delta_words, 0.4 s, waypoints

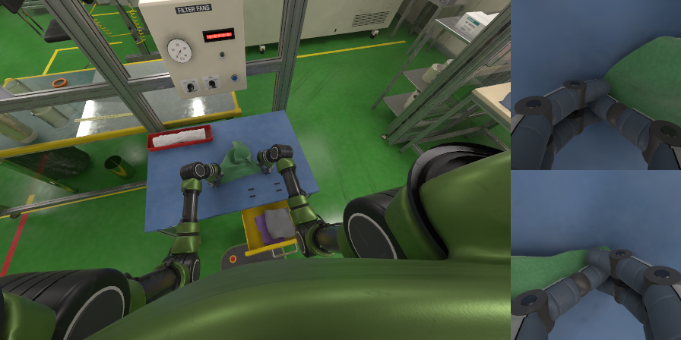R 48 839 442, 0 100 0, 84 0 -54, 0, tips 0 2 142, 12 1 144, -12 3 145. L -198 839 368, 0 100 0, 66 0 75, 0, tips 0 2 142, 12 2 144, -12 2 144. Base. Camera 1654, 0 88 47, 100 0 0

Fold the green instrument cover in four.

R left 31 down 3 near 23 ccw 1t500515490i500487493m500487493 L left 33 down 3 near 15 tipaway 0 open 1t500481488i500515491m500515491 B500500500
